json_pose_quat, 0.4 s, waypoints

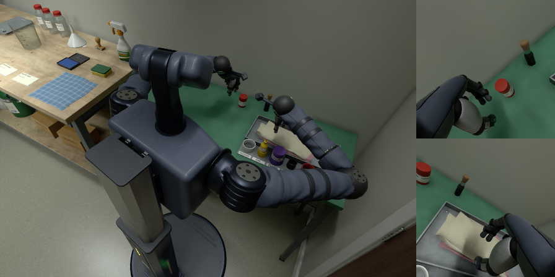R 526 -145 120, 0 0 -100, 100 1 0, 37, tips 15 20 125, 24 72 125, 7 72 125, -10 40 66, -21 40 59. L 599 150 112, 0 0 -100, -100 -9 0, 26, tips 15 -26 124, 23 -67 126, 6 -67 125, -10 -40 66, -21 -39 59. Base. Camera -247 -343 867, 53 39 -75, 62 -78 3
{"right": {"position": [0.526, -0.145, 0.120], "rotation": [0.003, -0.705, -0.709, 0.000], "gripper": 0.037, "thumb": [0.015, 0.020, 0.125], "index": [0.024, 0.072, 0.125], "middle": [0.007, 0.072, 0.125], "ring": [-0.010, 0.040, 0.066], "little": [-0.021, 0.040, 0.059]}, "left": {"position": [0.599, 0.150, 0.112], "rotation": [0.001, -0.737, 0.676, 0.001], "gripper": 0.026, "thumb": [0.015, -0.026, 0.124], "index": [0.023, -0.067, 0.126], "middle": [0.006, -0.067, 0.125], "ring": [-0.010, -0.040, 0.066], "little": [-0.021, -0.039, 0.059]}, "base": [0.000, 0.000, 0.000]}

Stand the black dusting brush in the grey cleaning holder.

{"right": {"position": [0.655, -0.047, 0.131], "rotation": [0.000, -0.727, -0.687, -0.003], "gripper": 0.035, "thumb": [0.015, 0.023, 0.125], "index": [0.023, 0.072, 0.125]}, "left": {"thumb": [0.015, -0.027, 0.125], "index": [0.024, -0.067, 0.126]}}
